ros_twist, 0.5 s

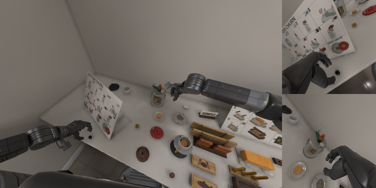R 501 -149 202, 0 0 -100, 100 8 0, 22, tips 15 28 124, 24 65 125, 6 66 125, -10 40 66, -21 39 59. L 253 373 71, 0 0 -100, -95 31 0, 38, tips 15 -20 124, 23 -73 125, 6 -73 125, -10 -40 67, -22 -39 60. Base. Head 7 46. Camera 71 11 651, 69 9 -72, 12 -99 0

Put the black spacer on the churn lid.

right_twist: {linear: {x: -0.001, y: 0.000, z: 0.000}, angular: {x: 0.00, y: 0.00, z: 0.00}}
right_gripper: {position: 0.023}
right_thumb: {thumb_x: 0.000, thumb_y: 0.000, thumb_z: 0.000}
right_index: {index_x: 0.000, index_y: 0.000, index_z: 0.000}
right_middle: {middle_x: 0.000, middle_y: 0.000, middle_z: 0.000}
right_ring: {ring_x: 0.000, ring_y: 0.000, ring_z: 0.000}
right_little: {little_x: 0.000, little_y: 0.000, little_z: 0.000}
left_twist: {linear: {x: 0.004, y: 0.000, z: -0.054}, angular: {x: 0.00, y: 0.00, z: 0.00}}
left_gripper: {position: 0.039}
left_thumb: {thumb_x: 0.000, thumb_y: 0.000, thumb_z: 0.000}
left_index: {index_x: 0.000, index_y: 0.000, index_z: 0.000}
left_middle: {middle_x: 0.000, middle_y: 0.000, middle_z: 0.000}
left_ring: {ring_x: 0.000, ring_y: 0.000, ring_z: 0.000}
left_little: {little_x: 0.000, little_y: 0.000, little_z: 0.000}
cmd_vel: {linear: {x: 0.000, y: 0.000}, angular: {z: 0.000}}
head: {pan: 0.00, tilt: 0.00}
